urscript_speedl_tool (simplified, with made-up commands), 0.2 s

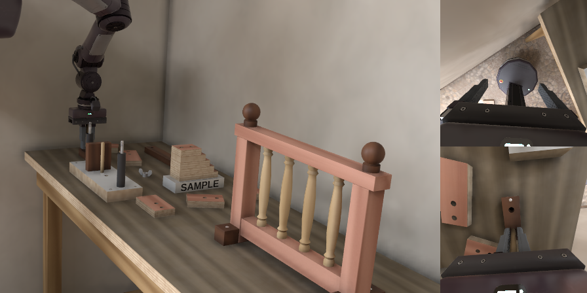R -395 499 1907, -1 100 0, -84 -1 -54, 15. L -691 361 1733, 1 100 0, 100 -1 -7, 110. Base. Camera 540, 2 24 97, 100 -7 0

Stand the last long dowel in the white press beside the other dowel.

right: speedl(in_tool([0.000, 0.000, 0.000, 0.00, 0.00, 0.00]), a=5)
right: rq_move(255)
left: speedl(in_tool([0.000, 0.000, 0.000, 0.00, 0.00, 0.00]), a=5)
left: rq_move(0)
set_base([0.000, 0.000, 0.00])
